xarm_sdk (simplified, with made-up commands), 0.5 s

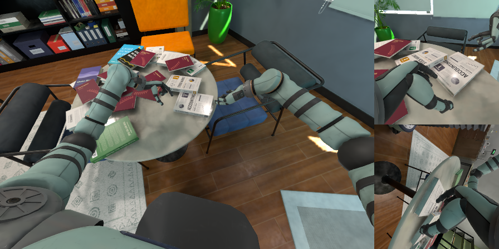R 624 -21 812, 62 52 -59, -73 66 -18, 41, tips 13 3 104, 13 76 105, 5 37 62. L 568 227 812, -33 -59 -74, -93 34 14, 41, tips 13 -3 104, 13 -76 105, 5 -36 62. Base. Head 13 46. Camera 187 19 1265, 49 16 -86, 22 -97 -5
right.set_servo_cartesian([623.9, -21.5, 811.5, -163.6, 51.7, -119.4])
right.set_gripper_position(433)
right.move_thumb(12.9, 2.7, 104.5)
right.move_index(12.7, 76.2, 104.9)
right.move_middle(5.1, 36.6, 62.5)
left.set_servo_cartesian([567.9, 227.1, 811.5, 169.1, -41.4, -102.6])
left.set_gripper_position(429)
left.move_thumb(12.9, -2.7, 104.2)
left.move_index(13.2, -75.9, 105.1)
left.move_middle(5.4, -36.2, 62.0)
base.move(0.0, 0.0, 0.0)
head.move(13.1, 46.0)

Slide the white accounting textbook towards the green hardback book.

right.set_servo_cartesian([623.5, -21.3, 811.6, -163.5, 51.7, -119.3])
right.move_thumb(12.9, 3.4, 104.4)
right.move_index(12.8, 76.0, 105.0)
right.move_middle(5.1, 37.4, 62.4)
left.set_servo_cartesian([576.4, 222.0, 810.6, 169.5, -41.2, -103.6])
left.set_gripper_position(428)
left.move_thumb(12.9, -2.7, 104.1)
left.move_index(13.9, -76.2, 105.1)
left.move_middle(5.3, -36.1, 62.8)
base.move(0.1, 0.1, 0.0)
